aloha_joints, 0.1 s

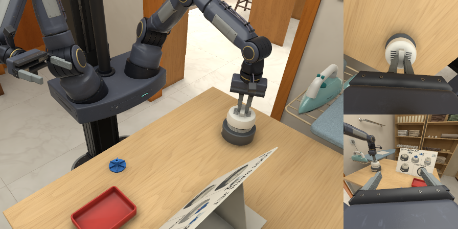R joints 43 -27 -40 139 60 86 38, 245 -318 1132, 91 40 -7, 40 -90 14, 110. L joints -22 51 -27 62 0 72 126, 600 164 966, 0 0 -100, -85 -53 0, 15. Torso joints 499. Base. Camera 1019 -581 1591, -56 54 -63, 68 74 3
[-0.383, 0.882, -0.469, 1.081, 0.006, 1.258, 2.199, 0.14, 0.742, -0.479, -0.694, 2.428, 1.044, 1.500, 0.657, 1.00, 0.499, 0.000, 0.000, 0.000]

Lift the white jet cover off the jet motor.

[-0.388, 0.870, -0.471, 1.061, 0.004, 1.292, 2.199, 0.00, 0.742, -0.479, -0.694, 2.428, 1.045, 1.500, 0.657, 1.00, 0.499, 0.000, 0.000, -0.001]
